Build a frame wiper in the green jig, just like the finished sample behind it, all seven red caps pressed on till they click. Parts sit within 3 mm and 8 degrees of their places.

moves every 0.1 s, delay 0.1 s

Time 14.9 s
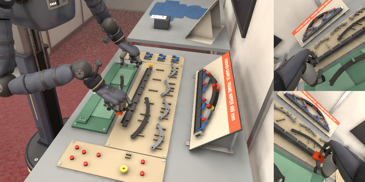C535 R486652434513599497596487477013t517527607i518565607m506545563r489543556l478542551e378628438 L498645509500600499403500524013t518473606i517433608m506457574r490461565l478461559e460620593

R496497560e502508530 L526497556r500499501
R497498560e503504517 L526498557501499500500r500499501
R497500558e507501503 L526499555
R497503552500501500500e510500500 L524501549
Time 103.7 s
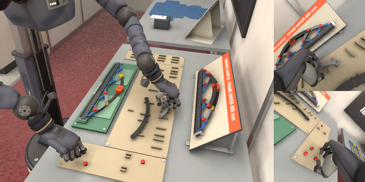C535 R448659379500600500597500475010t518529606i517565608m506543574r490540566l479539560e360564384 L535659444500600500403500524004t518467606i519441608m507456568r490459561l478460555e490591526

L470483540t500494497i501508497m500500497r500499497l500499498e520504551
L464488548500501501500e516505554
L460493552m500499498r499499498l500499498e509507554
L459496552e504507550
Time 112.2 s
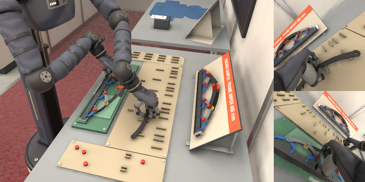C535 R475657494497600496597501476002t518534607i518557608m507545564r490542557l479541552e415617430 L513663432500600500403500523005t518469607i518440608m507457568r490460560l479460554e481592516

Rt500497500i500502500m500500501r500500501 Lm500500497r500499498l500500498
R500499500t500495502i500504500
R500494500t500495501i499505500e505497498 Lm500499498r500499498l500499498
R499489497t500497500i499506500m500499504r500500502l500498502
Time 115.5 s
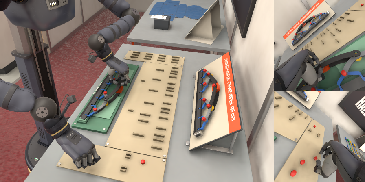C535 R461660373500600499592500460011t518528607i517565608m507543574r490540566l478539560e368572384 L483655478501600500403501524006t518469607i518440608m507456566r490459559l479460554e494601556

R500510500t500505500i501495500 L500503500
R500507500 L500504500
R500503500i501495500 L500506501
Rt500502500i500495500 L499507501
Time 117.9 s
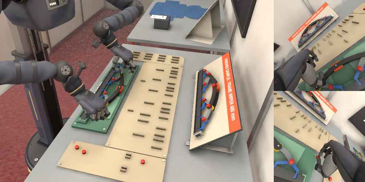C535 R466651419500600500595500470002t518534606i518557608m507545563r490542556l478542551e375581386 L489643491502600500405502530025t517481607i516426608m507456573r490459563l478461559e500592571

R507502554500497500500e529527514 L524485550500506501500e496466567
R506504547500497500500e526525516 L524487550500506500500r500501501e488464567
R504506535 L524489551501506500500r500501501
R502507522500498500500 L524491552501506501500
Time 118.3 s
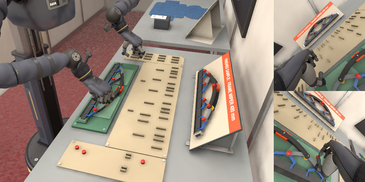C535 R469652443500600500597500475002t518534607i518557608m507545563r490543556l478542551e387593392 L499635513501600499408501538025t516481607i516425608m507456574r490459565l479461559e498578600

R501505510 L524492552500506501500
L524494551500506500500
L522497546500505500500
L519499539500504500500
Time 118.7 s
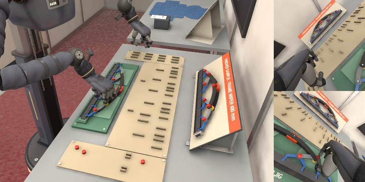C535 R469654449500600499597500476002t518534607i518557608m507545563r490543556l478542551e390597395 L510632538500600500412500548025t516480606i516425608m507456574r490460565l479461559e479559629

R500500500 L514503529500503500500
L509505519500502500500
L504504509
hold
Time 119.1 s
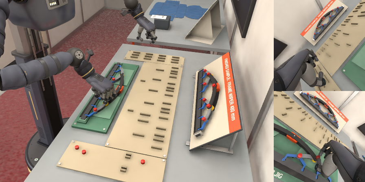C535 R469654449500600500597500476002t518534607i518557608m507545563r490543556l478542551e390597395 L516633549500600500414500551025t516480606i516425608m507456574r490460565l479461559e473554634

hold
hold
R500502499498500503500
R500503499496500505500
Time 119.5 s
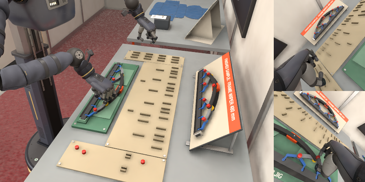C535 R469654449499600499597501476002t518534607i518557608m507545563r490543556l478542551e390597395 L516633549500600500414500551025t516480606i516425608m507456574r490460565l479461559e473554634

R501504500497500504500
R501505500
R500506500
R499507499
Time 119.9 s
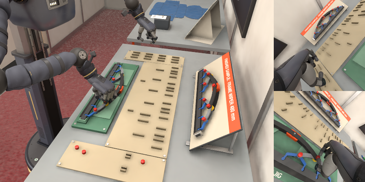C535 R469657448495600496597504476002t518534606i518557608m507545563r490543556l478542551e393598397 L516633549500600500414500551025t516480606i516425608m507456574r490460565l479461559e473555634

R499506500
R500508500
hold
hold
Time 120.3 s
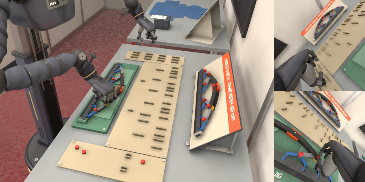C535 R469657448495600496597504476002t517534605i518558608m507545563r490543556l478542551e393599397 L515633549500600500414500551025t516480606i516425608m507456574r490460565l479461559e473554634

R499501499t500502500i501495499m500500501r500500501l500499501
R499496499i501495498m500500502r500499502l500499502
hold
R500498500i501495497m500499503r500499502l501499502
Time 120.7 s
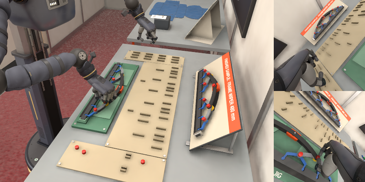C535 R469657448495600496597504476002t518534606i519557608m507545564r490542557l478541552e392598397 L516633549500600500414500551025t516480606i516425608m507456574r490460565l479461559e473555634

Rt500505497i501494497m500500502
hold
R500499500t500506497i501493497m500501498r499501499l500501499
hold
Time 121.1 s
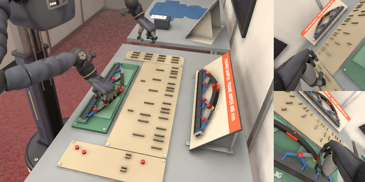C535 R469656448495600496597504476002t518534607i518557608m507544566r490542559l479540553e393598397 L516633549500600500414500551025t516480606i516425608m507456574r490460565l479461559e473555634

hold
R499498499i502493496m500500498r500501498l500501499
hold
hold
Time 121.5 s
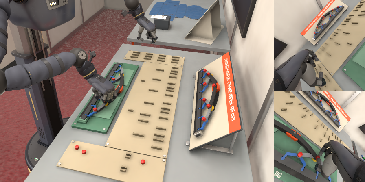C535 R469656448495600496597504476002t518534607i519557609m507545563r490543557l478542552e392598397 L516633549500600500414500551025t516480606i516425608m507456574r490460565l479461559e473555634

hold
R500501500t500505497i500494497
R500502501t500502499i500498499
Rt500499500i500501500
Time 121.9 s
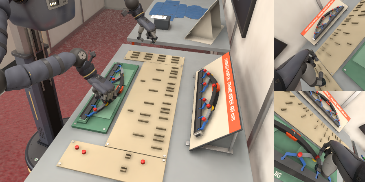C535 R469656448495600496597504476002t518534607i519557609m507545563r490543556l478542551e392598396 L516633549500600500414500551025t516480606i516425608m507456574r490460565l479461559e473554634

R500499500t500497500i500502500
R500494500t500496500i500504500
R499489497t500494501i499508500m500499502r500499502l500499501
R496487481t500497500m500499506r500498503l500498503
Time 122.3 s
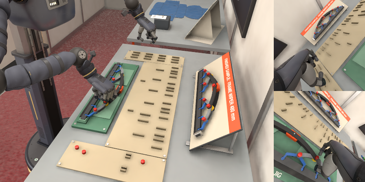C535 R469655448495600496597504476007t517530607i519560609m507545563r490543556l478542551e393598396 L516633549500600500414500551025t516480606i516425608m507456574r490460565l479461559e473555634

R493488463501499499500i499504499m499500507r500497504l501498505e477472479
R490492448t500501499m499500506r500499505l501499503e467464477
R487498442501499499500m500500506e462463480
R487502439502499498500r500500504l500500502
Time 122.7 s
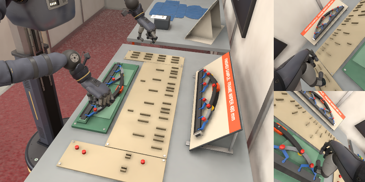C535 R466651431496600496597503477011t517528607i518565608m506544570r490541562l478540556e384588389 L516633549500600500414500551025t516480606i516425608m507456574r490460565l479461559e473554634

R487504439502499498500r500500502
R487505440501499499500m500500501r500500502
R488508441501499499500r500500502l500500502
R489510445501499498500
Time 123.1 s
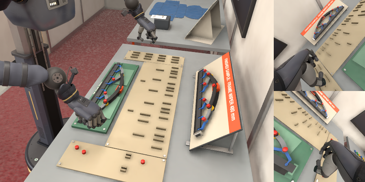C535 R461653404498600499598502479011t517529606i518565608m507544574r490541565l478540557e369574384 L515633549500600500414500551025t516480606i516425608m507456574r490460565l479461559e473555634

R490511453501499498500
R493511467l501499501
R496511480 L500500500
R498507491
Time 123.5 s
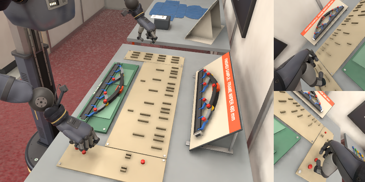C535 R457658386500600500598500480011t517529606i518565608m506544574r490541566l478539559e365569384 L515633549500600500414500551025t516480606i516425608m507456574r490460565l479461559e473555634

hold
R500500501500500500500
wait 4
R500500500
R500501500
hold
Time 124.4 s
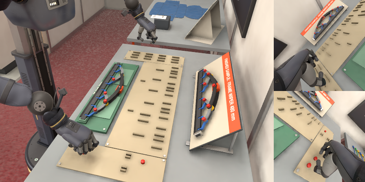C535 R457659385500600500598500480011t517529606i518565608m506544574r490541566l479539560e365569384 L515633549500600500414500551025t516480606i516425608m507456574r490460565l479461559e473555634

hold
hold
R500505500
R500511500
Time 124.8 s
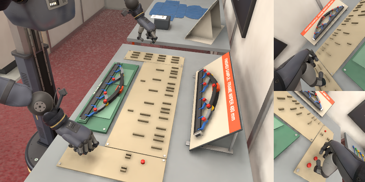C535 R457659385500600500598500480011t517529606i518565608m506544574r490541566l479539560e365569384 L515633549500600500414500551025t516480606i516425608m507456574r490460565l479461559e473555634

R500513501
R500510500t500504500i500496500
R500506500t500505500i500495500
R500503500i500495500
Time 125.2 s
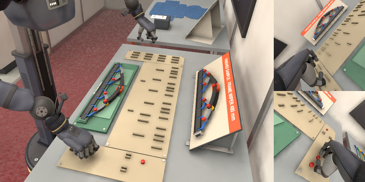C535 R457664385500600500598500480008t517530606i518563608m506544574r490541566l479539560e366572384 L516633549500600500414500551025t516480606i516425608m507456574r490460565l479461559e473555634

Ri500495500
Rt500502500i501495500
Rt500498500i500499500
Rt500500499i500498499r500500499l500500499
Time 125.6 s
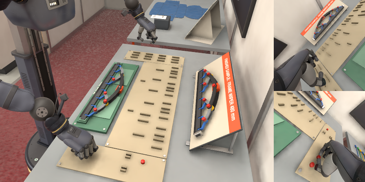C535 R457664385500600500598500480003t517533607i518558608m506544574r490541566l479539560e367572384 L515633549500600500414500551025t516480606i516425608m507456574r490460565l479461559e473555634

Rt501503497i501497497m500500497r500500497l500500498
Rt501505497i501495497l501500497
Rt501504498i501497498m500500497r500500497
Rt500504499i501495498m500500497r500500497l501501497
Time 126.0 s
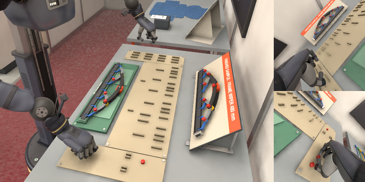C535 R457665385500600500598500480002t518534605i519558607m507544571r490540563l479539557e367572384 L515633549500600500414500551025t516480606i516425608m507456574r490460565l479461559e473555634

R500499500m500500497
R500494500t500505498i501494497m500500497r500500497l500500498
R501488503m500500497r500500497l500500498
R506481518
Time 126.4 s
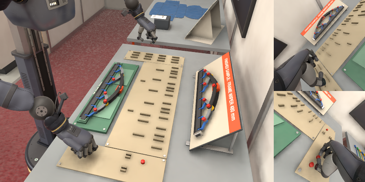C535 R457662386500600500598500480002t518534606i519558607m507544567r490540560l479539554e366571384 L516633549500600500414500551025t516480606i516425608m507456574r490460565l479461559e473555634

R511477535t501506497i501493497m500500497r500501497l500501498e502498499
R514481549e509506500
R517486557500501500500e516516502
R518491561m500501498r500501499l500501499
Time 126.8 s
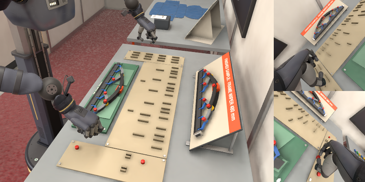C535 R462655402500600500598500480002t518534606i519558608m507544565r490541557l479540552e367572384 L515633549500600500414500551025t516480607i516425608m507456574r490460565l479461559e473555634

R518494561500501500500
R518496561
R518496561500501500500r499501499l500501499
R518497561e541533519
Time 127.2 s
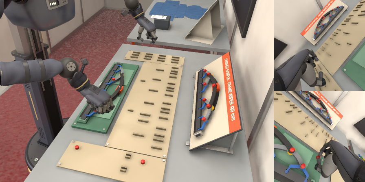C535 R470652432500600500598500478002t518534606i519557608m507545563r490542556l478542551e382588389 L515633549500600500414500551025t516480606i516425608m507456574r490460565l479461559e473555634

R518499562e544532523
R518500561500501500500e544533530
R517501560e543531535
R516503556e539526536
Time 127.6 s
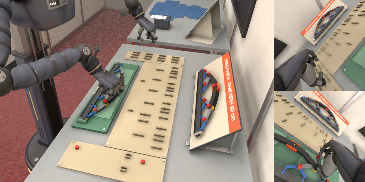C535 R477651456500600500597500477002t518534606i519558608m507545563r490543556l478542551e397599398 L516633549500600500414500551025t516480606i516425608m507456574r490460565l479461559e473555634

R514504549500501500500e533522535
R510506536
R506507523
R502504511
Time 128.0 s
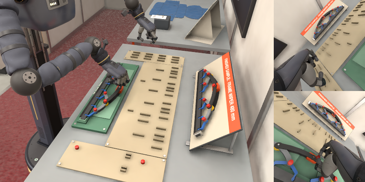C535 R483654475500600500597500476002t518534606i519558608m507545563r490543556l478542551e412610415 L516633549500600500414500551025t516480606i516425608m507456574r490460565l479461559e473555634

R500501503
hold
hold
hold
R500502499500500501500
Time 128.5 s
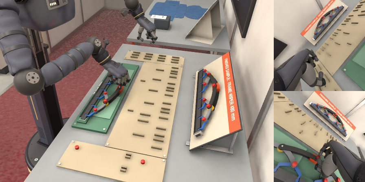C535 R483654476500600500597500476002t518534606i519558608m507545563r490543556l478542551e412610415 L515633549500600500414500551025t516480606i516425608m507456574r490460565l479461559e473555634

R500503498
R500504499
R500506500
R500507500
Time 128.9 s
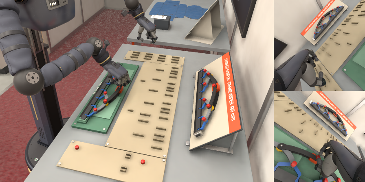C535 R483655476499600500597501476002t518534606i519558608m507545563r490543556l478542551e412610415 L516633549500600500414500551025t516480607i516425608m507456574r490460565l479461559e473555634

R500506500499500500500
R499506500
R499508500
hold
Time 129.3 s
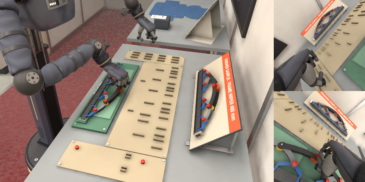C535 R483657476499600499597500476002t518534605i519558608m507545563r490543556l478542551e412611416 L515633549500600500414500551025t516480606i516425608m507456574r490460565l479461559e473555634

R500506499t501505499r500501500
R500501499
R500497499500500501500
R500496500
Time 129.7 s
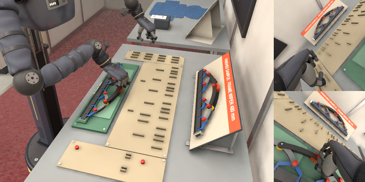C535 R483657476499600499597501476002t518534606i519558608m507545563r490543556l478542551e412611416 L515633549500600500414500551025t516480606i516425608m507456574r490460565l479461559e473555634

hold
hold
R500499500
hold
